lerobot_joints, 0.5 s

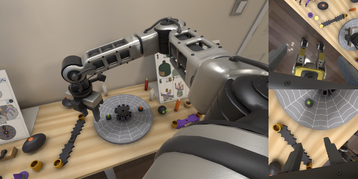R joints 91 45 -103 107 -93 78 -46, 422 -176 919, 0 0 -100, -94 -33 0, 47. L joints 151 11 -122 72 -31 99 -132, 399 64 1298, 0 0 -100, 0 -100 0, 110. Torso joints 437. Base. Head -48 41. Camera 96 -62 1318, 50 -56 -66, -74 -67 0
{"right_j1.pos": 90.5, "right_j2.pos": 44.6, "right_j3.pos": -102.6, "right_j4.pos": 107.1, "right_j5.pos": -93.3, "right_j6.pos": 78.4, "right_j7.pos": -46.3, "right_grip.pos": 42, "left_j1.pos": 151.1, "left_j2.pos": 11.5, "left_j3.pos": -122.0, "left_j4.pos": 72.0, "left_j5.pos": -30.7, "left_j6.pos": 99.3, "left_j7.pos": -132.3, "left_grip.pos": 100, "t1.pos": 436.5, "forward.pos": 0.0, "left.pos": 0.0, "turn_left.pos": 0.0, "pan.pos": -48.0, "tilt.pos": 41.2}

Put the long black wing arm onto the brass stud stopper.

{"right_j1.pos": 83.7, "right_j2.pos": 23.7, "right_j3.pos": -102.3, "right_j4.pos": 83.3, "right_j5.pos": -94.1, "right_j6.pos": 74.8, "right_j7.pos": -64.8, "right_grip.pos": 42, "left_j1.pos": 151.1, "left_j2.pos": 11.4, "left_j3.pos": -122.0, "left_j4.pos": 71.9, "left_j5.pos": -30.6, "left_j6.pos": 99.3, "left_j7.pos": -132.3, "left_grip.pos": 100, "t1.pos": 436.7, "forward.pos": -0.2, "left.pos": 0.0, "turn_left.pos": 0.0, "pan.pos": -48.0, "tilt.pos": 41.2}
